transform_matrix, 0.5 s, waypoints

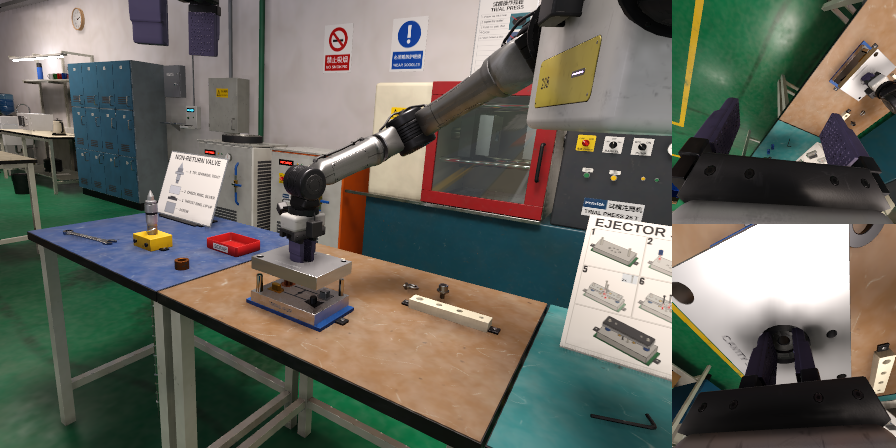R 499 -258 129, 0 -1 -100, -57 -82 1, 22. L 567 134 522, 4 -4 -100, -8 -100 4, 94. Base. Camera 289 629 439, 15 -96 -24, -98 -16 6
right matrix: 0.823 -0.568 0.001 0.499 -0.568 -0.823 -0.008 -0.258 0.005 0.006 -1.000 0.129; gripper: 0.022
left matrix: 0.996 -0.082 0.038 0.567 -0.080 -0.996 -0.043 0.134 0.041 0.040 -0.998 0.522; gripper: 0.094
base: 0.000 0.000 0.000

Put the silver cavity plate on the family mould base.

right matrix: 0.826 -0.564 -0.002 0.501 -0.564 -0.826 -0.009 -0.259 0.004 0.009 -1.000 0.130; gripper: 0.036
left matrix: 0.996 -0.082 0.039 0.568 -0.080 -0.996 -0.045 0.133 0.042 0.041 -0.998 0.522
